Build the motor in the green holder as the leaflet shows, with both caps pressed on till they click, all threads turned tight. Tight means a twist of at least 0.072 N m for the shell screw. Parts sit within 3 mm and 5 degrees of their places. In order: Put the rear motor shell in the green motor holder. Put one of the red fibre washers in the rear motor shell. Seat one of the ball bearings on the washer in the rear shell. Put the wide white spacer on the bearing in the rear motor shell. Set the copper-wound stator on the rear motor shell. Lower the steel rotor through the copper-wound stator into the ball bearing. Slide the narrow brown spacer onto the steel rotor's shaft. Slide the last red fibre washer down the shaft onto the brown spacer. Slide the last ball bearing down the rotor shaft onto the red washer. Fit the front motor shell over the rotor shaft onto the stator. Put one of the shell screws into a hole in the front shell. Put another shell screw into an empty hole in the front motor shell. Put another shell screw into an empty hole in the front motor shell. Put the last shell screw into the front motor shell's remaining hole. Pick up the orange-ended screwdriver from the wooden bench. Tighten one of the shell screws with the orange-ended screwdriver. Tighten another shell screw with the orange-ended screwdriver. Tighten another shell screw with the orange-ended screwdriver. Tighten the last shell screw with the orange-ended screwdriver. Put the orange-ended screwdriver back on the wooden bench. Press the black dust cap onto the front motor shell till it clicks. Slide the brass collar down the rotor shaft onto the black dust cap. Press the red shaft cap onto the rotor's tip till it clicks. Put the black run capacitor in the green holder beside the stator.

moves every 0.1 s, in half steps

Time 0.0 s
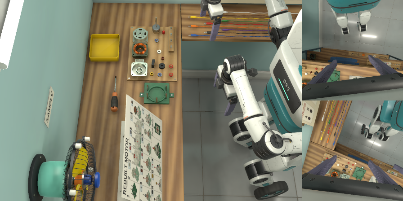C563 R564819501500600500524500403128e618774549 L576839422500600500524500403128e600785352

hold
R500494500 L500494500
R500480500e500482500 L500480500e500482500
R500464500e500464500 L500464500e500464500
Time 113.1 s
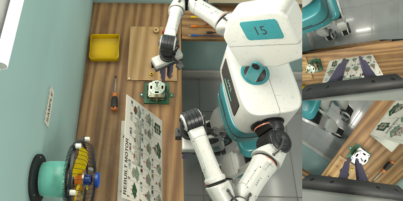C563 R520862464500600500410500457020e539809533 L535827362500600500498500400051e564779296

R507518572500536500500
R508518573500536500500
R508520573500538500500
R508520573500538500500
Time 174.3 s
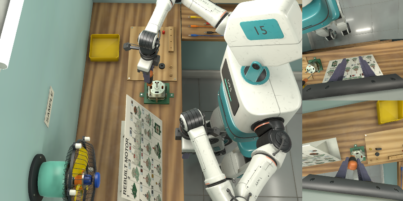C563 R500842451500600500543500590031e529781520 L535827363500600500498500400051e564779296

R503502503500614500500
R503502503500616500500
R503502503500616500500e506486502
R504502501500608500500
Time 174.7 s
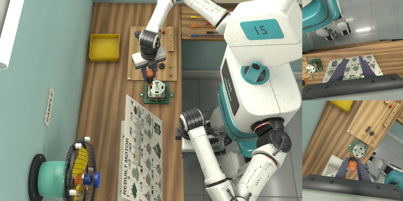C563 R501842451500600500597500526031e530779520 L535826362500600500498500400051e564779296

R503502500500568500500
hold
hold
hold
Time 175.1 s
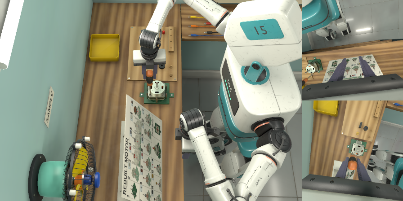C563 R501842451500600500600500506031e530778520 L535827363500600500498500400051e564779296

R500496500500494500500
R498490499500480500500
R496490499500444500500
R496494499500406500500
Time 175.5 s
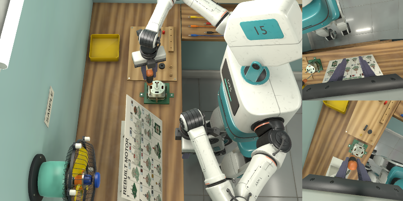C563 R500841451500600500594500535031e530778520 L535827362500600500498500400051e564779296

R497498497500388500500
R497498497500386500500e497506497
R495500496500386500500
R497500495499386502500
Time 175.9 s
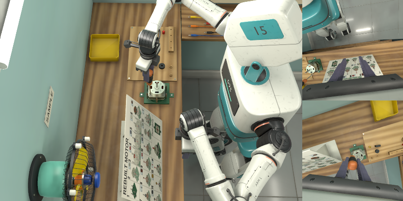C563 R500840451500600500534500594031e529780519 L535827362500600500498500400051e564779296

R500500494500386500500
R501500496500386500500e495506496
R501500496500386500500
R503500497500386500500
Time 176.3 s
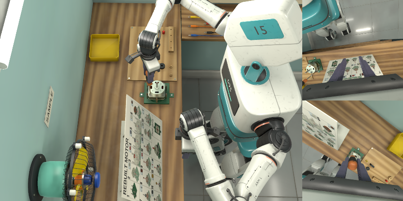C563 R500840450499600500451500587031e528782519 L535826362500600500498500400051e564779296

R503500497500386500500
R504500495498386499500
R505498497500386500500e498504499
R504498498500386500500
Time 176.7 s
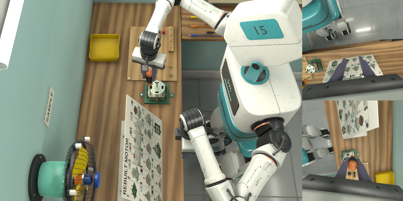C563 R501840449500600500402500520031e527785519 L535827363500600500498500400051e564779296

R506500500500386500500
R504500501501386498500
R503500503501386498500
R503500503500386500500e502504504
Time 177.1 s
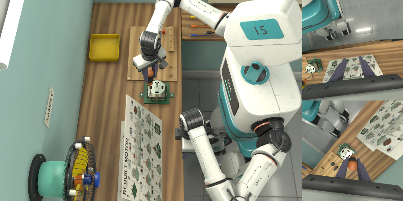C563 R502841449501600500421500439031e527787518 L535827362500600500498500400051e564779296

R503500503500386500500
R503500505500386500500
R502504504500386500500
R502508504500394500500
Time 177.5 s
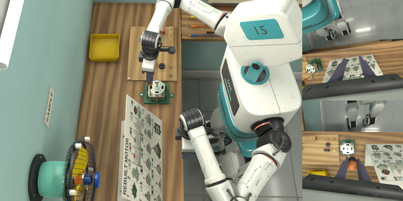C563 R502841450500600500494500400031e527789519 L535827363500600500498500400051e564779296

R500508503500434500500
R499506502500484500500
R498502499500544500500e502492501
R498502496502592501500
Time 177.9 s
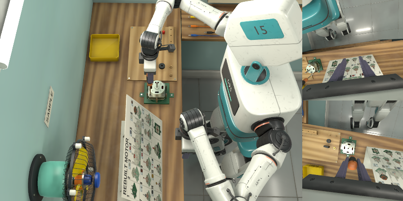C563 R502842450501600500489500401031e527790520 L535826363500600500498500400051e564779296

R498502496502612501500
R498502496500614500500
R497502497500616500500e501488498
R497502497500616500500
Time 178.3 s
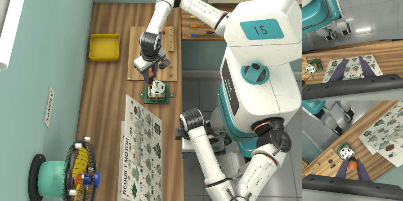C563 R502842449501600500417500444031e527788519 L535827363500600500498500400051e564779296

R496502499502616501500
R496502499502616501500
R494502500500616500500
R496502502500614500500e503490503
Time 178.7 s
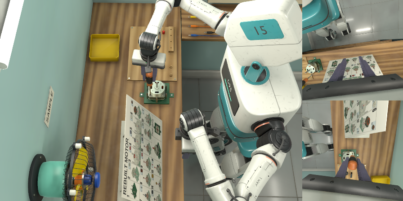C563 R501842449500600500404500527031e527786519 L535827362500600500498500400051e564779296

R496502502500614500500
R497502503500616500500
R497502503500616500500e504486501
R497502503500614500500
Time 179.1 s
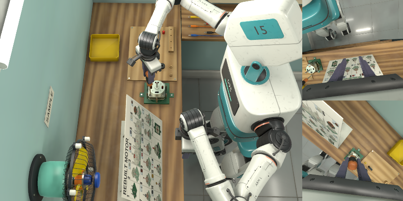C563 R500842450500600500459500591031e528784519 L535827363500600500498500400051e564779296

R499502504500616500500
R499502504500616500500
R502502504500616500500
R502502504500616500500
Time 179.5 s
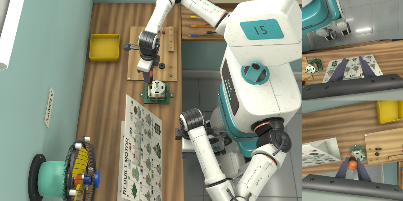C563 R500842451500600500543500590031e528782520 L535827363500600500498500400051e564779296

R502502504500614500500e506488505
R503502503500614500500
R504502501500616500500
R504502501500608500500
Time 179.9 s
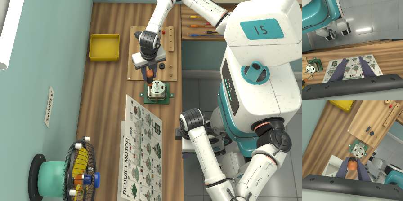C563 R501842451500600501597500526031e529780520 L535827363500600500498500400051e564779296

R502502501500568500500
hold
hold
hold
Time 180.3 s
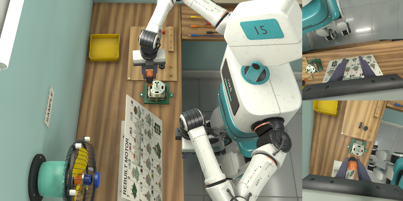C563 R501842451500600500600500506031e530779520 L535827362500600500498500400051e564779296

R500496500500494500500
R500490500500482500500
R498488499500444500500e500496497
R496494499500406500500e500500500
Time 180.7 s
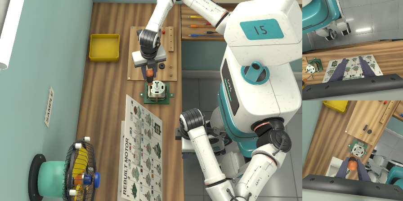C563 R501841451500600501594500535031e530779520 L535827363500600500498500400051e564779296

R494498498500388500500
R495500496499386502500
R498500496499386502500
R500500497500386500500
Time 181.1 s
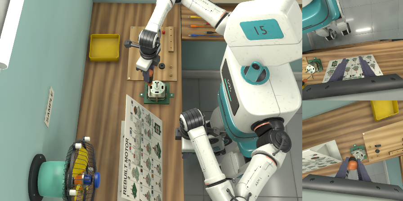C563 R500841451500600500535500594031e529781520 L535826363500600500498500400051e564779296

R498500496500386500500e495506496
R500500494500386500500
R501498496500386500500
R501500496500386500500
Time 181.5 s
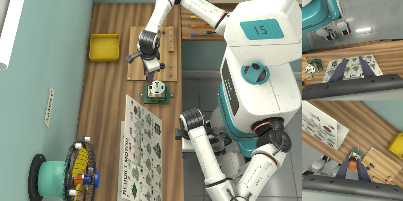C563 R500840450500600500452500587031e528783519 L535827363500600500498500400051e564779296

R503500497500386500500
R504500495500386500500e498504499
R505500497500386500500
R504498498500386500500
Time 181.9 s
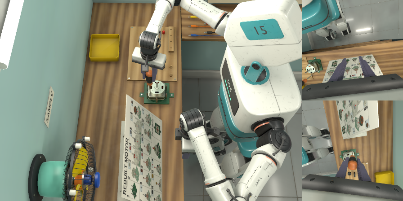C563 R501841449500600500402500520031e527785519 L535827362500600500498500400051e564779296

R504500501500386500500
R504500501501386498500
R504500501501386498500e498504499
R503498503500386500500
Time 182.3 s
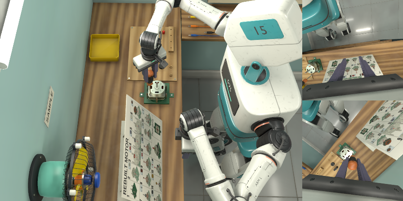C563 R502841449500600500421500439031e527787519 L535827362500600500498500400051e564779296

R505500504500386500500
R502500504500386500500
R502504504500386500500
R502508504500394500500e502508504
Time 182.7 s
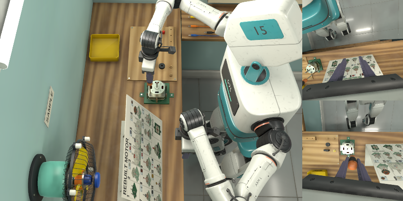C563 R502841450500600500494500400031e527790519 L535827362500600500498500400051e564779296

R500508503501432498500e500500500
R499506502500484500500
R500504497502544501500
R500502497502592501500
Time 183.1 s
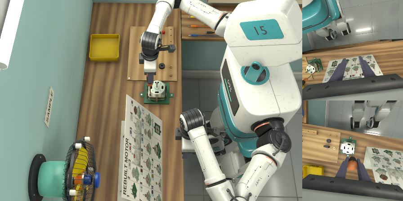C563 R502842450500600500489500401031e527790519 L535826363500600500498500400051e564779296

R498502496500612500500
R497502497500614500500
R497502497500614500500
R497502497502616501500e502488501
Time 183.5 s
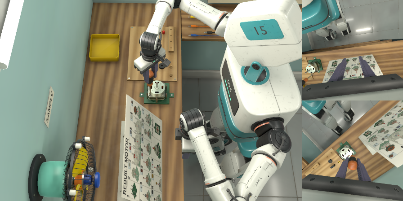C563 R502842449500600500417500444031e527789519 L535827362500600500498500400051e564779296

R496502499502616501500
R496502499500616500500
R494502500500616500500
R494502500500616500500e501488498
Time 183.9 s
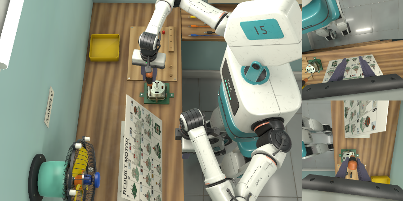C563 R501842449500600500404500527031e527787519 L535827363500600500498500400051e564779296

R496502502502616501500
R497502503502614501500
R497502503500614500500
R498502506500616500500
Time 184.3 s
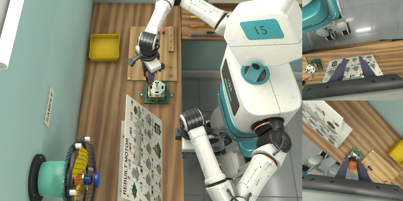C563 R500842450500600500449500586031e527785519 L535827362500600500498500400051e564779296

R499502504500616500500e506486505
R499502504500614500500
R502502504500614500500
R502502504500616500500
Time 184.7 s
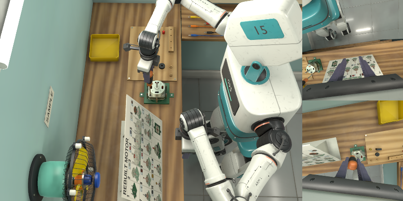C563 R500842451500600500543500590031e528783520 L535827363500600500498500400051e564779296

R503502503500616500500
R503502503500616500500e506488502
R504502501500616500500
R504502501500608500500
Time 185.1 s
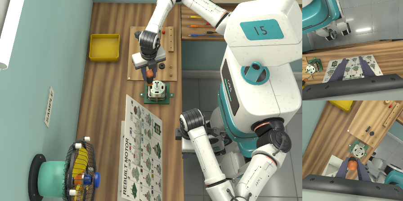C563 R501842451500600501597500526031e529781520 L535827362500600500498500400051e564779296

R503502500500566500500
R500502500500524500500
hold
hold
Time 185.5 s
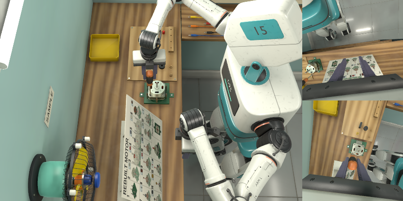C563 R501842451500600501600500506031e529780520 L535827362500600500498500400051e564779296

R500496500500492500500
R499490502500480500500
R497490500500444500500
R496494499499406502500e498502499
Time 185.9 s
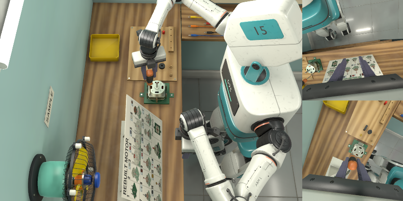C563 R500841451500600501593500536031e529780520 L535826363500600500498500400051e564779296

R495498496499388502500
R497500497500386500500
R497500497500386500500
R498498496500386500500
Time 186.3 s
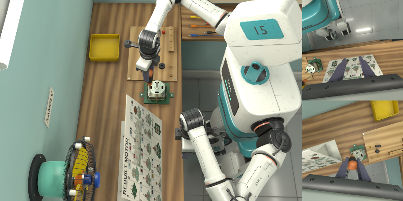C563 R500841451500600500534500594031e528782520 L535827363500600500498500400051e564779296

R500498494500386500500e495506496
R501500496500386500500
R501500496500386500500
R501500496500386500500
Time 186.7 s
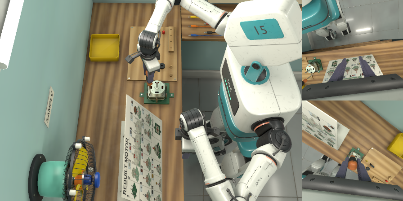C563 R500841450500600500451500587031e527784519 L535827363500600500498500400051e564779296

R503500497500386500500e498506499
R503500497500386500500
R504500498500386500500
R504500498500386500500
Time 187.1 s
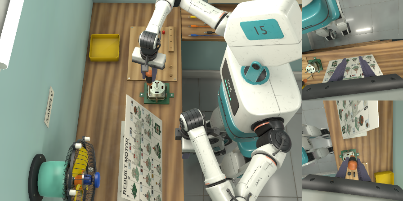C563 R500841449500600500405500530031e527786519 L535827362500600500498500400051e564779296

R506500500501386498500
R506498500501386498500e498502499
R504500501500386500500
R503500503500386500500
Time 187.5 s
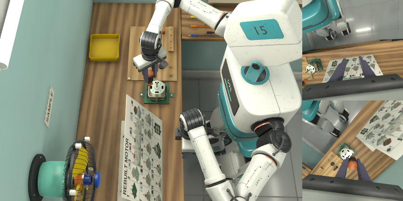C563 R502841449500600500421500439031e527788519 L535827362500600500498500400051e564779296

R503500505500386500500
R502500504500386500500
R502504504501386498500e500502500
R502508504501394498500
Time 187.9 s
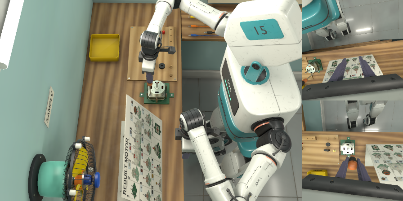C563 R502841450501600500494500400031e527790519 L535827363500600500498500400051e564779296

R500506503500434500500
R500506500500484500500
R500504497500544500500
R498502496502592501500
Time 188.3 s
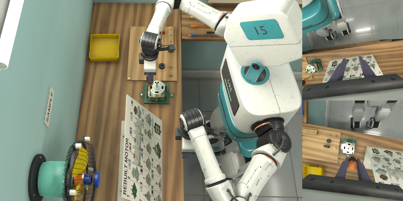C563 R502842450501600500490500401031e527791519 L535826362500600500498500400051e564779296

R498502496500612500500
R497502497499616502500
R497502497500616503500e503486503
R495502496502614501500
